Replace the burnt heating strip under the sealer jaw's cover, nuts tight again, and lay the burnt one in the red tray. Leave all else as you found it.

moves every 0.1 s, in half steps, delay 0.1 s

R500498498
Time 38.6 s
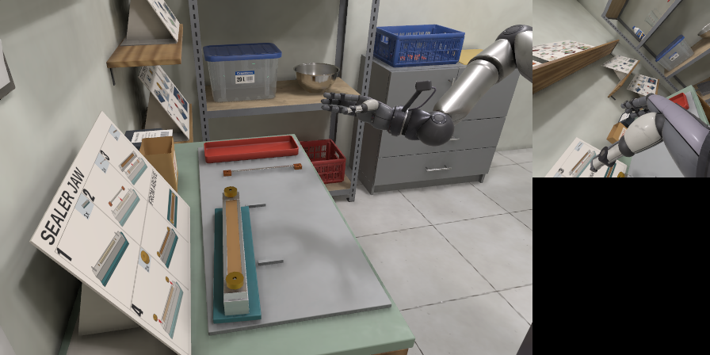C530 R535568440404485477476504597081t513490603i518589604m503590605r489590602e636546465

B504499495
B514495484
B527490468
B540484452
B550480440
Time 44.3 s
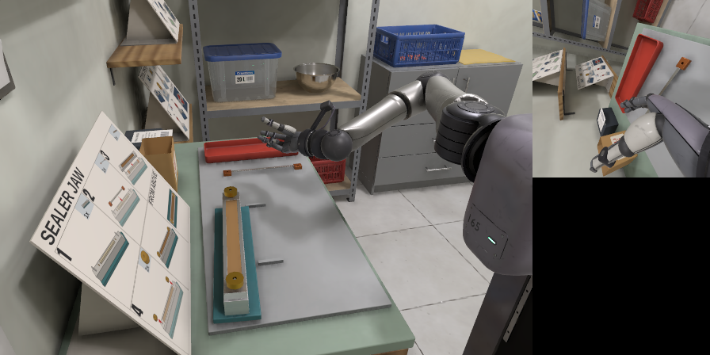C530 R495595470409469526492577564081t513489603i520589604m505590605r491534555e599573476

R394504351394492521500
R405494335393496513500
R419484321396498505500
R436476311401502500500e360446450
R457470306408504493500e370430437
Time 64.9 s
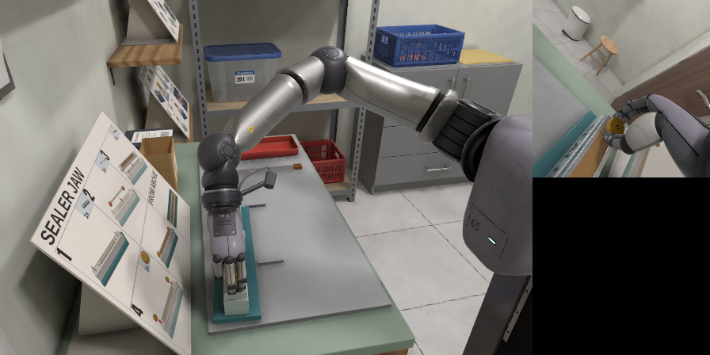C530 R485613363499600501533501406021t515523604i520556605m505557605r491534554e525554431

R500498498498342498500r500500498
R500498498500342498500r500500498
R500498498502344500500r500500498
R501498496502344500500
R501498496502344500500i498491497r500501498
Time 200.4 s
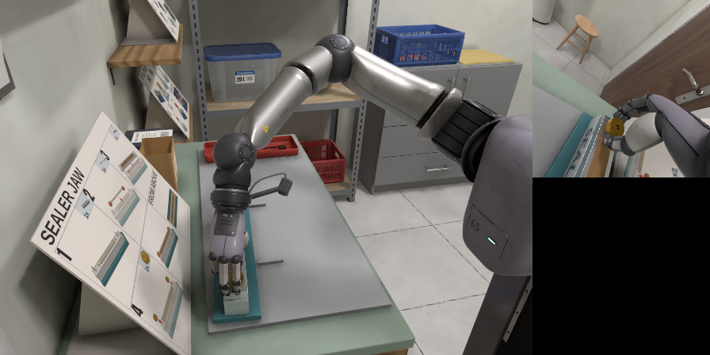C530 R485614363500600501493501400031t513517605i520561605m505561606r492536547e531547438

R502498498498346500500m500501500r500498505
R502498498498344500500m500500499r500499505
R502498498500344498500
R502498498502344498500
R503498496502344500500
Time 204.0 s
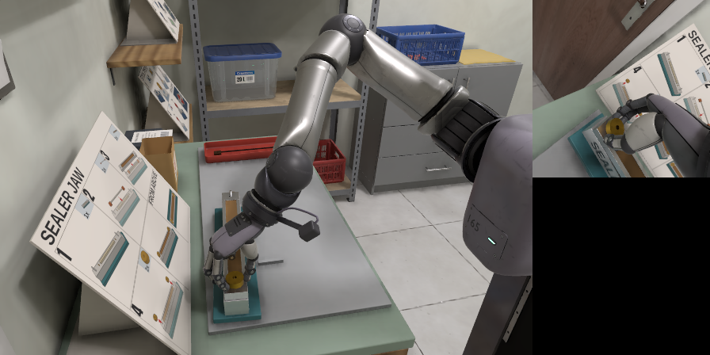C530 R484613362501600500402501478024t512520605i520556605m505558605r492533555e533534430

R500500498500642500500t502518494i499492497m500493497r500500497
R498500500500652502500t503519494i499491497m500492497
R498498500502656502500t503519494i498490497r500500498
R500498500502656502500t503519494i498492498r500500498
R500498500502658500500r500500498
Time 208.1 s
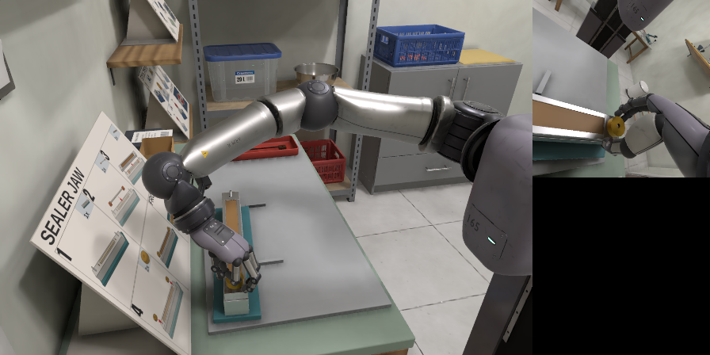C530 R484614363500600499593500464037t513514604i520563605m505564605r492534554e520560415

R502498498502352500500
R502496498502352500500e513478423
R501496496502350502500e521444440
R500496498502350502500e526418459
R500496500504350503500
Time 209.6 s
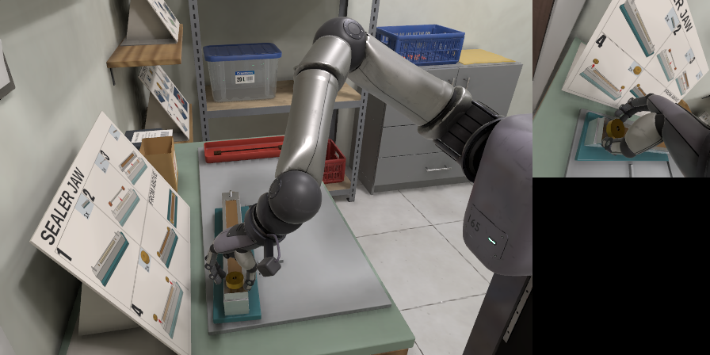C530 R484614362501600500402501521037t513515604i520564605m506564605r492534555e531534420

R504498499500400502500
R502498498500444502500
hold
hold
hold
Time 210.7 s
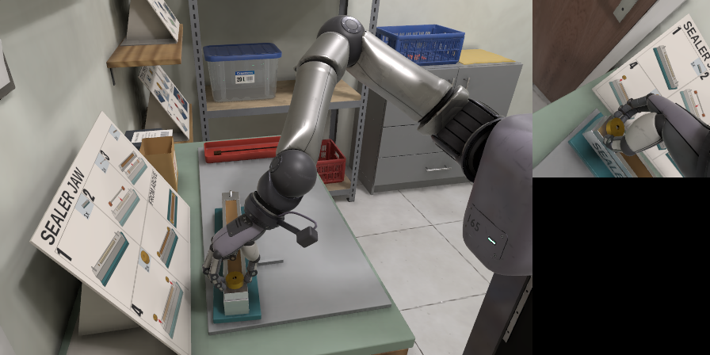C530 R485614363500600500402500480028t513519604i520560605m506560605r492534555e533535430

R500498498500540500500t500501500i500496500m500496500
R500500498500576498500t500503499i499500500m499500500
R500500498500610498500t501509498i499498499m500498499r500500498
R501500496500636500500t503516496i499496499m500496498
R499498496502648500500t503518495i499493498m500494498r500500497
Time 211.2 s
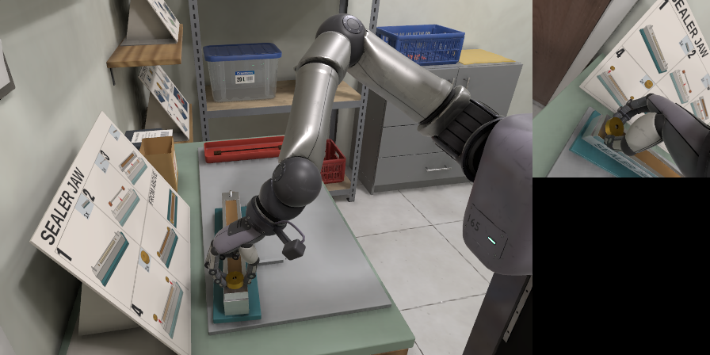C530 R484614363501600499403501526024t511520604i519557605m505557604r492534554e530534417

R498498498502650500500t504519495i499492498m500494498
R498498498502652500500t504519494r500500498
R498498500502650500500r500500498
R500498500502652500500r500500498
R500498500502650500500t506519495m499494498r500500498
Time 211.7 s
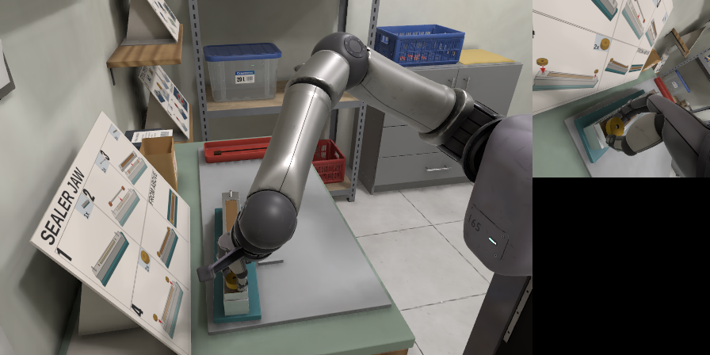C530 R484614363500600499476501597022t509522604i519556605m505556604r492534551e526541398

R500500502502652500500r500500498
R500500502500650500500
R500500502500652500500r500501498
R501500504500650500500
R501500504500652500500
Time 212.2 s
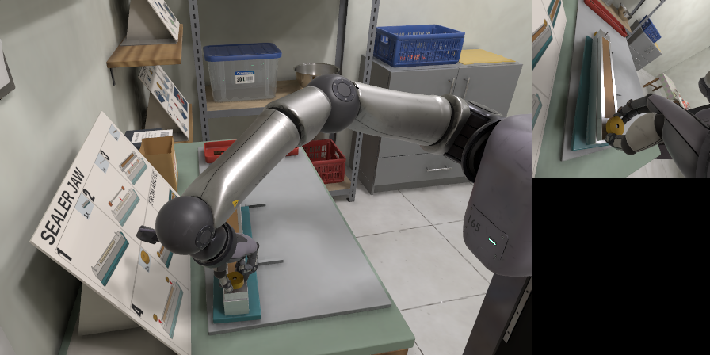C530 R484614362499600500573501568022t511523604i519557605m504556604r492535548e522554392

R501500504500652498500
R503500505500652498500t504518494r500501499e488510599
R504500503500652498500e495512633
R504500503498652500500e502512654
R504498501498652500500
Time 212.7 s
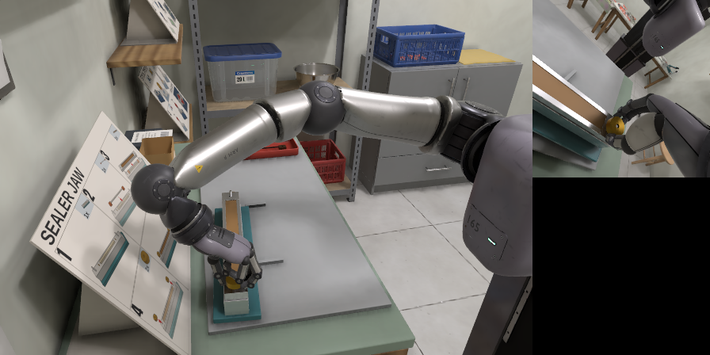C530 R484614363499600501598501479022t511522604i519557605m504556604r492536547e520557406

R504498501498652500500
R504498499498652500500
R504498499496644499500
R504498499496604499500
R504498499496558499500
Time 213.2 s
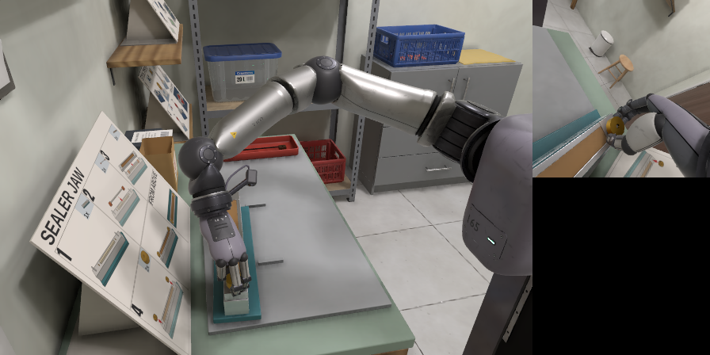C530 R484614363500600502520502402022t509523604i520557605m505557604r492536547e528550436

hold
Rt509517495m500491497
hold
hold
Rt503509498i499496499m500496499
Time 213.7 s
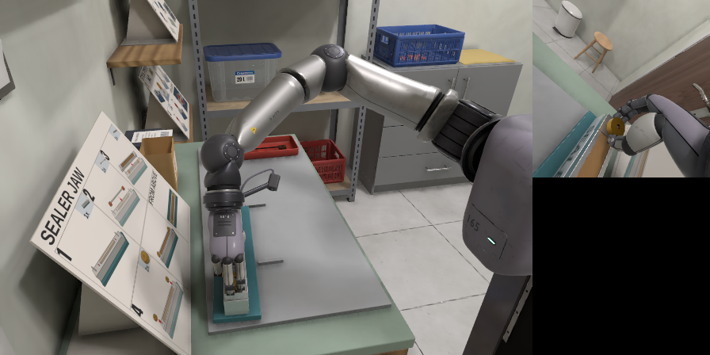C530 R485614363501600500504500400022t510522604i520556605m505557604r492536547e530549437

R500496498t498500500i500501500m499500500
R500494498t498499500i500502500m500502500
R500488498t498498500i500503500m500503500
R500476498t499497499i500504500m500504500
R501462504500494500500t500491499i500508500m500508500r500499502
R498460528500460500500t503484500i500515500m500515500r500499504
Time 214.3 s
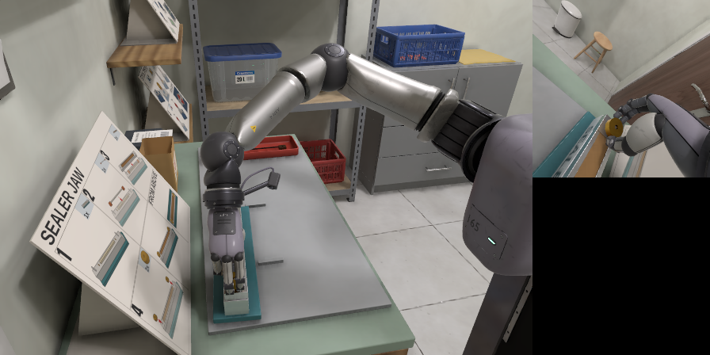C530 R485612363500600500504500400029t508519604i520560605m505561605r492536547e530548437

R496466556500420500500t504486501m500512501r500499504
R492482582500384500500r500499505
R492490596500364500500i500503500r500499504
R491496602500356500500t501499500r500499504
R493498602500352498500t501500500
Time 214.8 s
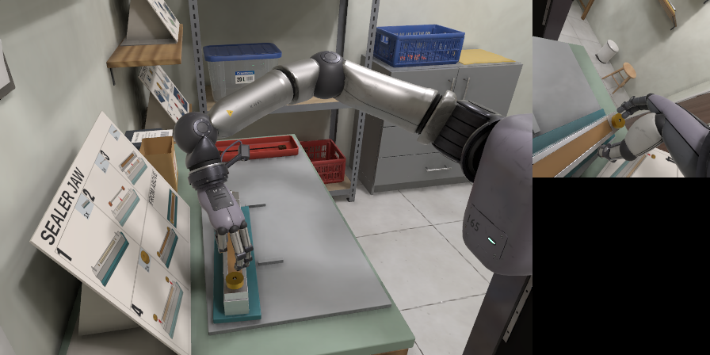C530 R483607377499600500563501423058t512504604i520574605m505575606r492534553e526554432

R493498604502352498500
R493498604502352498500
R493498604502352500500e500468474
R491498602502352500500e514438486
R491496604504352501500e528418502
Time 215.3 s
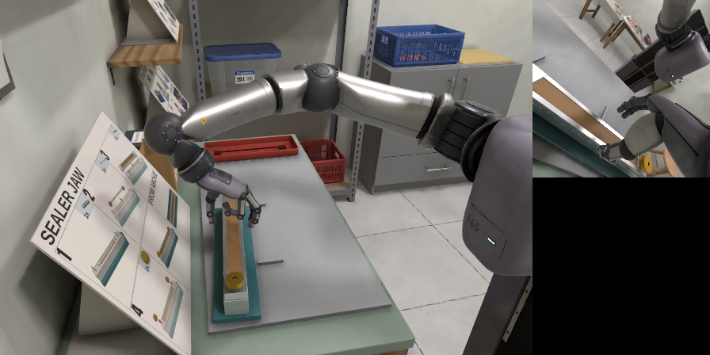C530 R481607398499600499599501516058t512504604i520574605m505575606r492534555e524552425

R493496606504352499500e538424530
R493496608504352499500
R492498610502352498500
R493498608502350500500
R493498604502350502500
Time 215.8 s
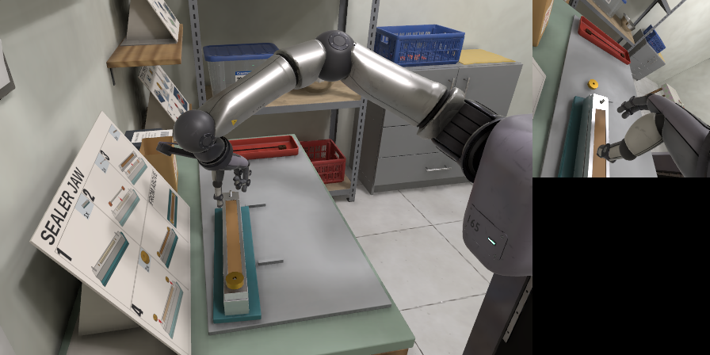C530 R479607420500600499536501593058t512504604i520574605m505575606r492534555e534540438

R493498602502352502500
R492500600502352500500
R492510596502354500500
R493526588502360500500
R495558564502386502500
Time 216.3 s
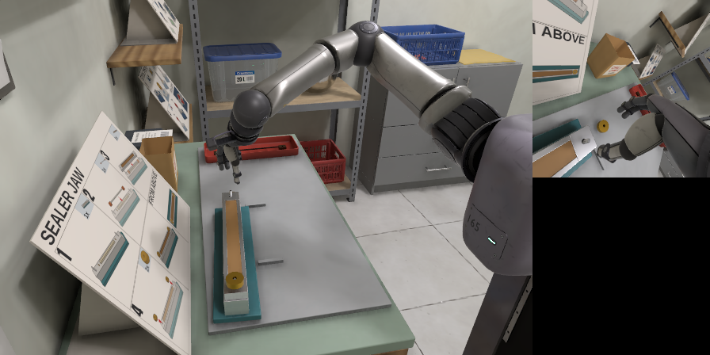C530 R478607440500600499445501584058t512504604i520574605m505575606r492534555e553544460

R497584538502416502500
R498588514502448502500
R499574504502468500500
R502544500
hold
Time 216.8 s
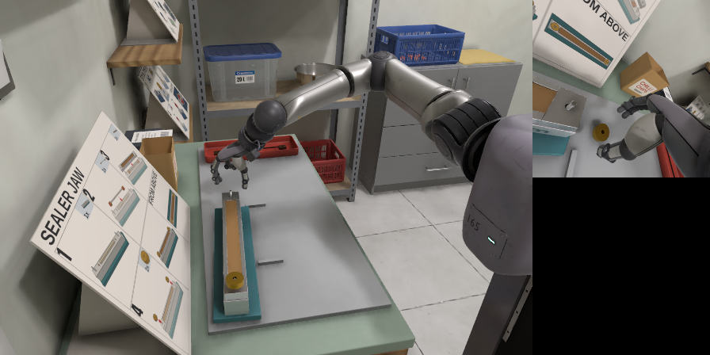C530 R477622449500600500407500537058t512504604i520574605m505575606r492534555e566561472

hold
R500500498
hold
hold
R501512496t500509500i500491500m501492499
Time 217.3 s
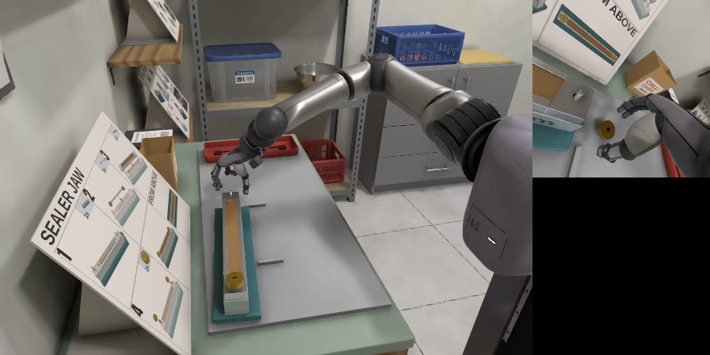C530 R477624449500600500407500536058t512504604i520574605m505575606r492534555e566561472

R501524494500498500500t500512500i500487500m501488499
R501530494t500512500i500487500m500488500
R501526496t500511500i500488500m500488500
R500516498t500510500i500495500m500495500
Rt500503500i500496500m500495500
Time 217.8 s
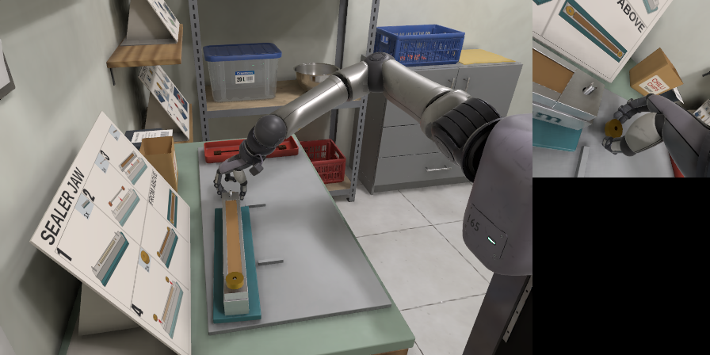C530 R477629448500600500406500535027t513519605i520558605m505559605r492534555e564561471

Rt500503500i500498500m500497500
Rt500505498i500497499m500497499
Rt501511497i499495499m500495498r500500498
Rt501514496i499494498m500494497
Rm499493498r500500497
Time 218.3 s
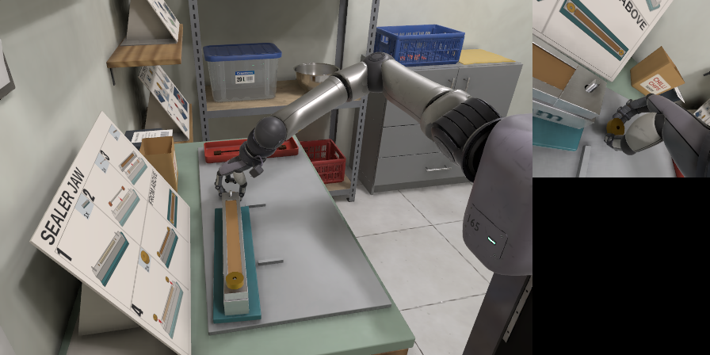C530 R477629449500600500406500535022t513522604i520556605m506557605r492534554e564561471

R500498498t501514497i499493499m499492498
R500494498r500500498
R500488498r500500498
R500478498r500500498
R500466498t501512497i500494498m500493497r500500498
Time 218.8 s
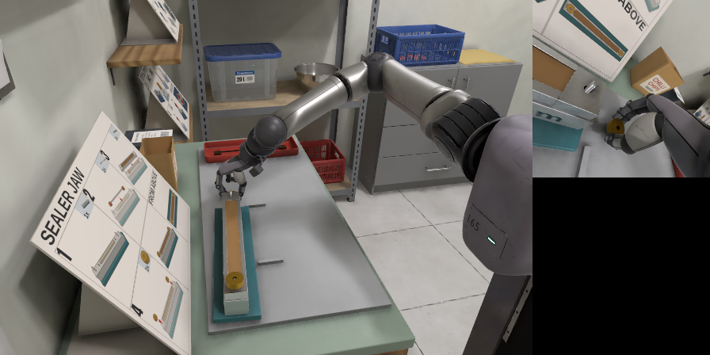C530 R477629449500600500406500535021t513522604i519555605m505557605r492534551e564561471

R500456498t500510498i500495499m500494498r500500498
R500452498t500509498i500496499m500495498r500501498
R502462498
Rr500501499
Rt500509498r500501499
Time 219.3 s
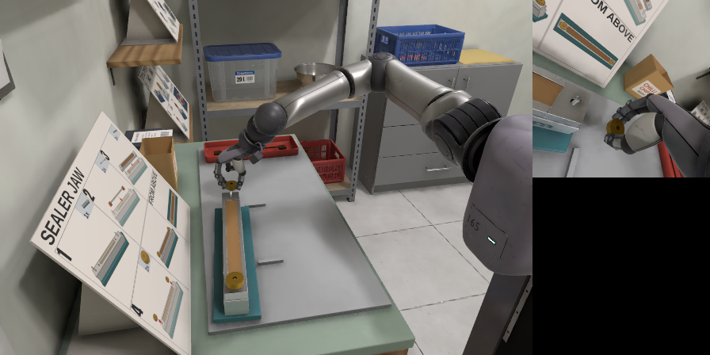C530 R477621449500600500406500535022t512521605i520555605m505557605r492535548e566561472

Rt500508498i499497499
Rm501496499
Rt500507498r500501499
Rt501509498
Rt501512497i499495499m500494498
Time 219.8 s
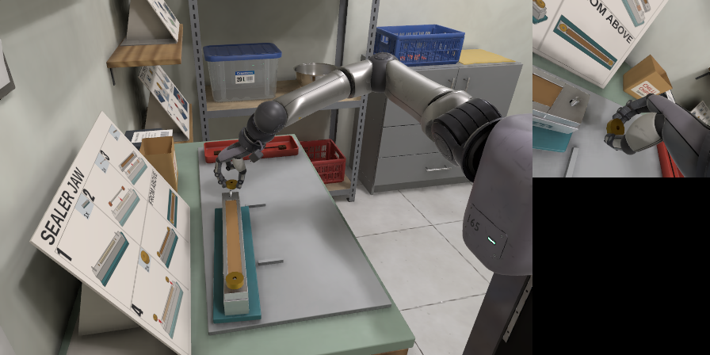C530 R477620449500600500406500535022t512521604i520555605m506557605r492536547e566561472

R498498498t501514496i499494498m499493497
Rm499492497
Rt501515496i499492498m499491497
Rt502516496m500490497
Rt502518495i499491498
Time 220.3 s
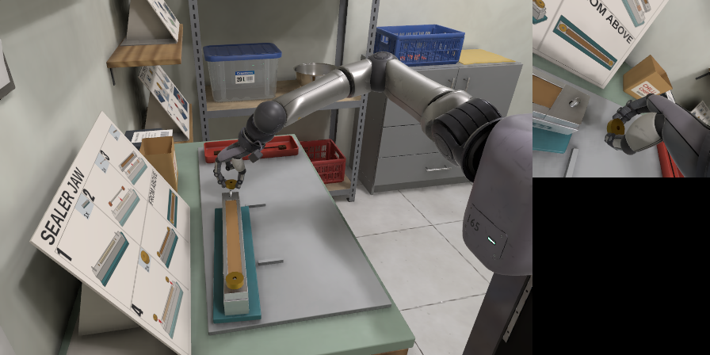C530 R477620448500600500406500535021t512522604i519555605m505556605r492536547e566561472

hold
Rt501515496i499493498m500492497
R500488498t501510498i500496499m500494498
R500472498500498500500t500507498i500497499m500495498
R502446488500492500500t500506499i500498499m500496498r500500501e509514505
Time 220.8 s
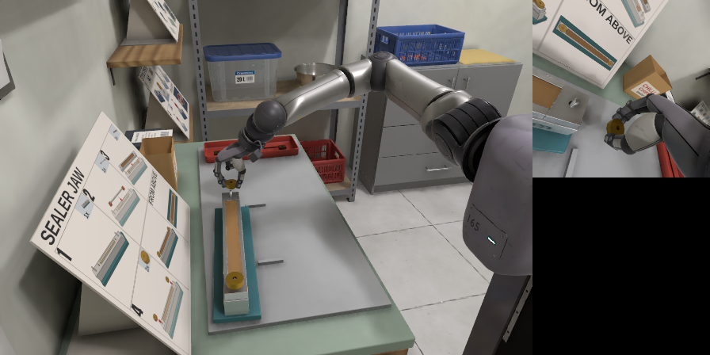C530 R477619448500600500406500535022t512521604i520554605m506556606r492536547e566561472

R504420470500486500500t500505499m500497499r500499502e509512505
R507422440500480500500t501506499m499496499e496492497
R510446404500474500500t501511497i499496499m499494498e482464487
R511480395500474500500t501515497i499494499m499493498
R509504412500478500500r500501499
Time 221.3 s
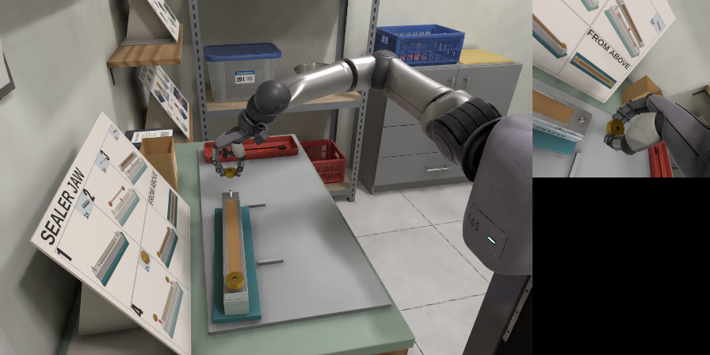C530 R478607436500600500402500521022t512521604i520554605m505556605r492535549e565558471

R506512446500486500500t501515496i499493498m500492497
Rt501512497i499494498m500492497
R501504490t501509498i499496499m500494498r500500499
Rt500506498i499497499m500495498
Rt500505499i500498500m500496499r500499500
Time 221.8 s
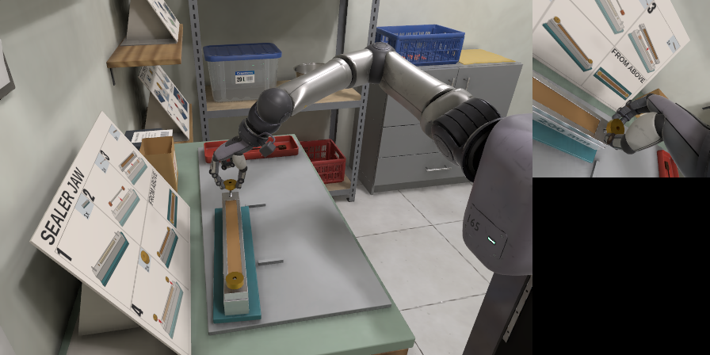C530 R478609429500600500401500515022t512521605i520554605m505556605r492536547e563555470

Rt500504499i500499500m500497499r500499502
Rt501507499i500498500m500496499r500499503
R500500500t501509498i499497499m500495498r500500501
R500502500t500508499
R500504500t500506499m500496499
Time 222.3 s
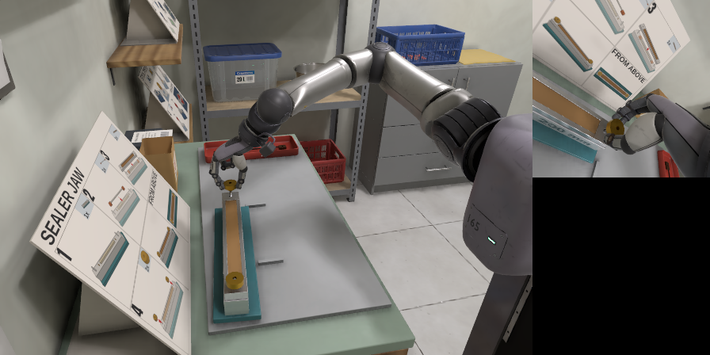C530 R478609429500600500401500515022t513521605i520555605m505556605r492535549e563555470

R500504498i500498499
R500504498
R500504498t500506499r500500501
R500504498
R502504498t500507498m500496498
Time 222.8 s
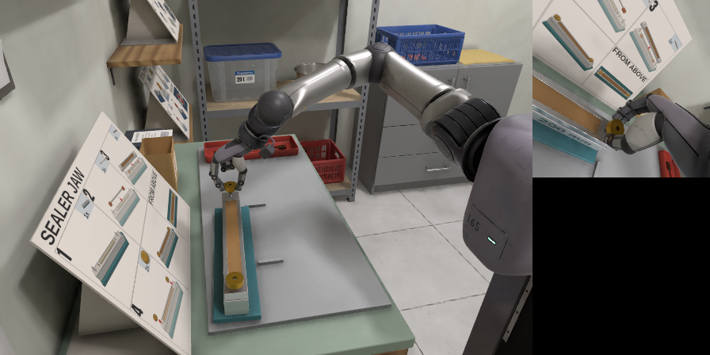C530 R478610429500600500401500515023t512520605i520555605m505556606r492535549e562555470

hold
Rt500508498r500500499
Rt501510498i499496499m500494498
R500498498t501516496i499493498m500491497
Rt502520494i499491497m500489496r500500499
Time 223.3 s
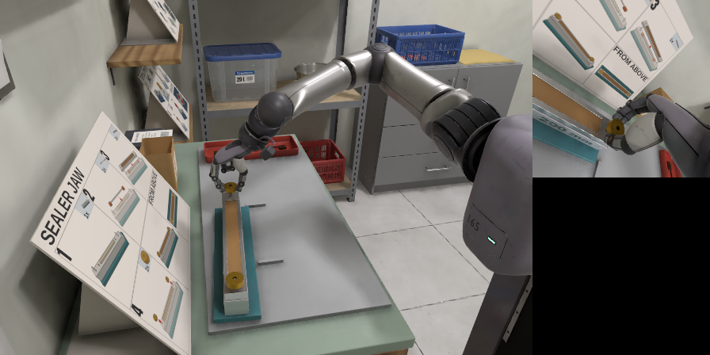C530 R478611429500600500401500515022t512521604i520554605m505556605r492535549e562555470

Rt501519494m500490496r500501499
R500502498t501516495i499493498
R500506498t501515496m500491497r500501499
R500508498i499494499
R500508498t501514497m499492497
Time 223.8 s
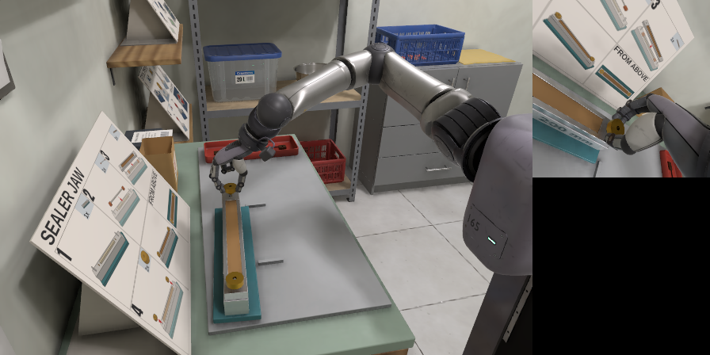C530 R478612429500600500401500515021t512522604i520554605m506556605r492537547e562555470

R500506500500510500500t501512497i499495499
R500504500500530500500t501510498i499496499m499493498
R500500500500562500500t501507498i499498499m500495498
R500500500500596500500t501506499m500496499r500499500
R500500500500624500500t500504499i499499500m500497499r500499501
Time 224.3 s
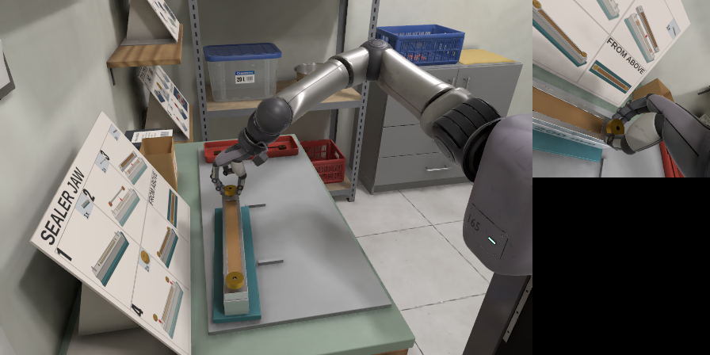C530 R478613430500600499409501542022t513521604i520554605m505556605r492536547e557550466

R500500500502638500500t500507499i499498500m500496499r500499502
R500500500502644500500t500512497i499496499m500494498
R500500500502646500500t501513497i499495499m500493498r499500500
R502500500500646500500t501511498m500494498
R502500498500644500500i500496499r500501498
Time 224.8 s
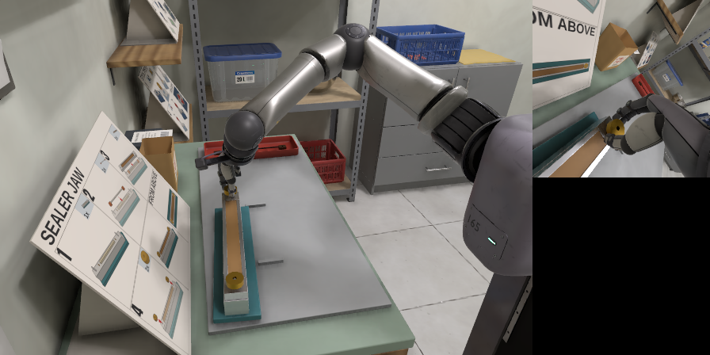C530 R477613430500600500477501597022t512521604i519554605m505556605r491535549e542542450

R502500498502644500500t501509498i500497499m500495498
R505500497502644500500t501508498i500498499m500496498
R503500496502644500500t501506499i500499500m500496499e456538443
R503500496500644500500r500499501
R502500498500644500500t501509498i499496499m499494498
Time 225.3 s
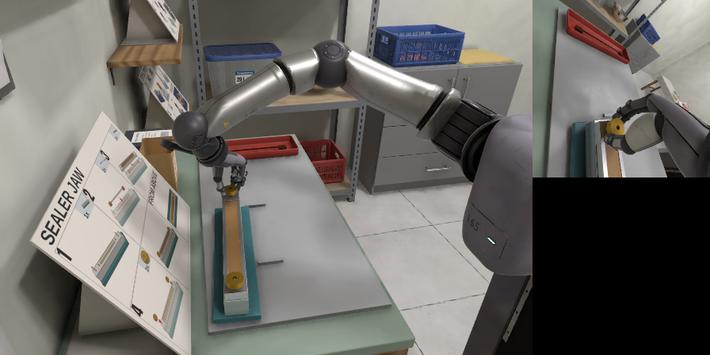C530 R478613430500600500572500569022t513521604i520555605m506557605r492536547e530547436

R502500498500644502500t501512497i499494498m499492497
R502500498500644502500t500510498m499493498
R502500498500644502500r500501499
R503500496500644502500t500512497m500492497
R500500498500646502500
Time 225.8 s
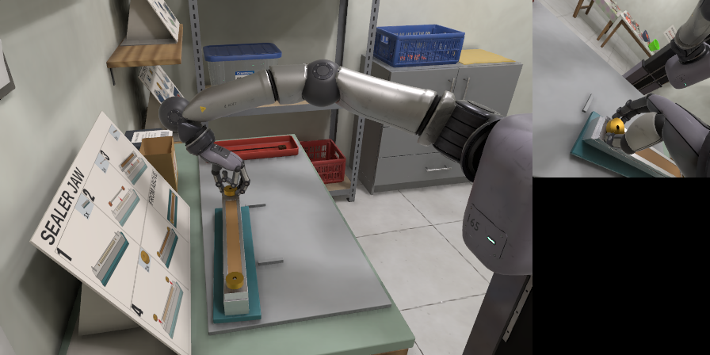C530 R478613430500600501594500465021t513521605i520554605m505556605r491536547e527556437

R500498498500646502500t500511498m500493498
R500498498498646500500
R498500498498646500500
R498500498498646502500t500510498i499495499m499494498
R498500498500646502500t500507498i499496499m500495498e610484591
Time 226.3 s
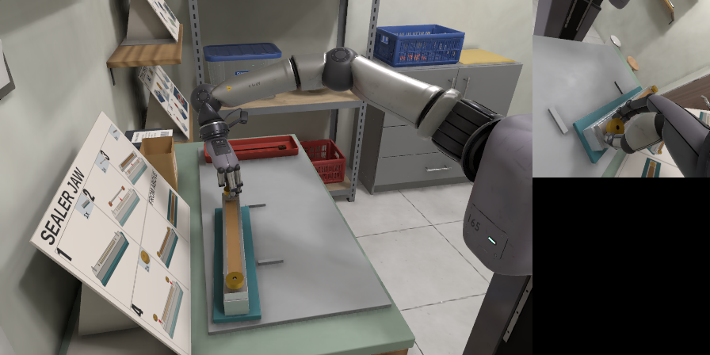C530 R479613430501600501518501402022t513521605i520555605m506556605r492536547e542553456

R498500498500646502500t499505499i499497500m500496499
R499500496498646502500t499504499i499498499r500499502e599474555
R497502493499646504500i499497499
R499500496497620506500t500504499r500499503
R498498498497576504500t500507499
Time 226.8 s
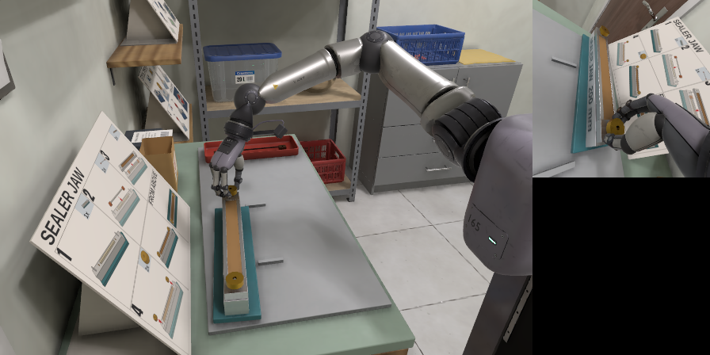C530 R478613429501600501426502433023t512520605i520554605m506556605r492535549e560544465

Rt501511497i499496499m499495498r500500501
R500500500t502513497m499494498r500500498
hold
Rt501513497i499495499m500493498
Rt501510498i499496499m500495498
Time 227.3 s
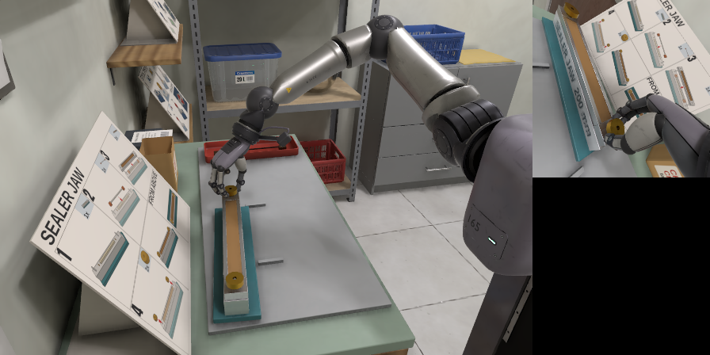C530 R478613430501600500416500445022t513521604i520554605m505556605r492535548e562540463

R500498498500496500500t500503499i500498499m500498499
R500498498500490500500t500499500i500501500m500501500r500500501
R500498498500470500500t500498500i500502500m500502500
R500500498500446500500t500497500i500504500m500503500
R500500500500410500500t500496500i500505500m500505500
R501500504500378500500t499494500i500507500m500506500r500499503
